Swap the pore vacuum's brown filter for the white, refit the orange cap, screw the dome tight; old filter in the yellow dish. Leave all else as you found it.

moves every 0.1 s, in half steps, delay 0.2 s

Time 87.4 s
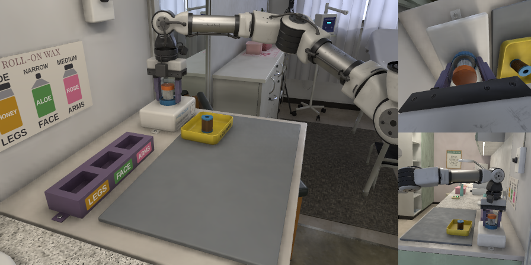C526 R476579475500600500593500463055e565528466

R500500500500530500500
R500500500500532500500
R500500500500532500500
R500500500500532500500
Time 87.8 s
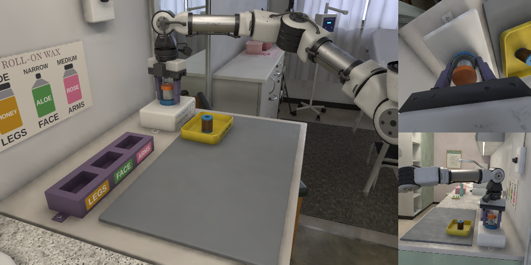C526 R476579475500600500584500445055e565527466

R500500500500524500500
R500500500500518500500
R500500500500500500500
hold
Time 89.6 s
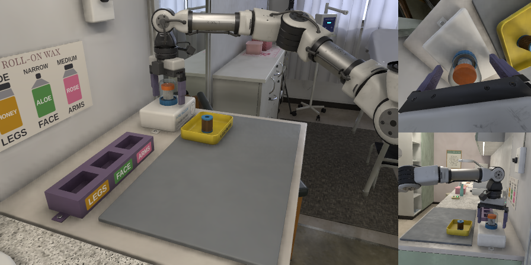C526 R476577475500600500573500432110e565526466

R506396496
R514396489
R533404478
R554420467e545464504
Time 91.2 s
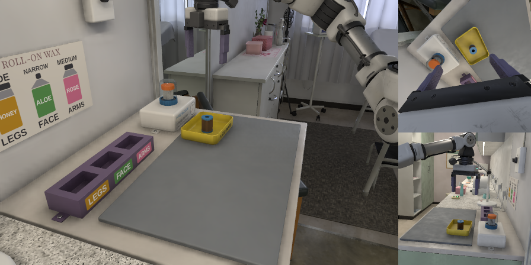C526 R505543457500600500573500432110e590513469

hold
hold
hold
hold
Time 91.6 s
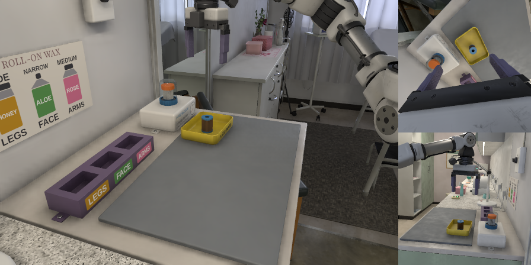C526 R505543457500600500573500432110e590513469

hold
hold
hold
hold
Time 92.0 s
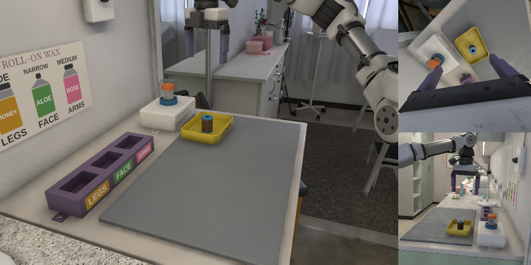C526 R505543457500600500573500432110e590513469

done
